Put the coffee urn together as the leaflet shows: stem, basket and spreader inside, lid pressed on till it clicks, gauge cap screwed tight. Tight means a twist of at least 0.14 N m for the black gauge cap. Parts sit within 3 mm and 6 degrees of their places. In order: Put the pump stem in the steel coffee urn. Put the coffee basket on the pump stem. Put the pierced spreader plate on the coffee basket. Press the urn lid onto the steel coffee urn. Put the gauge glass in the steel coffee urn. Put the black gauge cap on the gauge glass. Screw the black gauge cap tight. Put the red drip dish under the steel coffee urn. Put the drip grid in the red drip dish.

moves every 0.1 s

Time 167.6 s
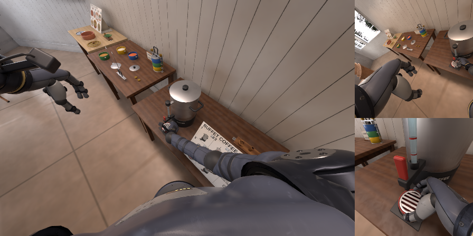C556 R481703367451579538562500579053t515499624i516589625m506545562r490542556l478542551e541627281 L427568310500600500517500401047t515484625i524422626m506422626r490460566l479461559e366533238

Rt500499500i499509500m500499507r500497503l500500503
Rm500499508r500499506l500499503
Ri500501500m500500506r500499504l501497504
Ri500498500m500500505r500500503l501498505
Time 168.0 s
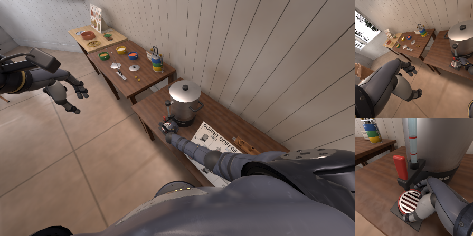C556 R482703367451579538562500579058t515498624i515598625m506543570r490540561l478541554e540627281 L427568310500600500517500401047t515484625i524422626m506422626r490460566l479461559e366533237

Rr500500502
Rr500500502
R502497497m500500501r500500502l500500502
R507492492r500500502
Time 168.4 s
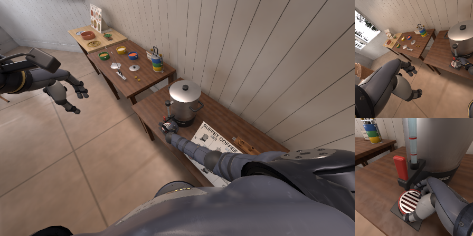C556 R482702366451579538562500579056t515498624i515595625m506543574r490540564l479539559e541628280 L427568310500600500517500401047t515484625i524422626m506422626r490460566l479461559e366533237

R511490483r500500502
R513491472
R514491464
R515487459e531508467
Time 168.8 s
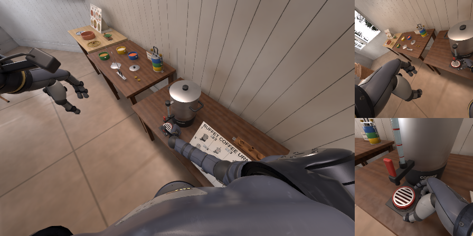C556 R487698356451579538562500579056t515498624i515595625m506543574r490540566l479539560e552632269 L427568310500600500517500401047t515484625i524422626m506422626r490460566l479461559e366533237

R516481457e533505466
R517476458500500500500e533502466
R515476463e528499470
R512481472e521498478
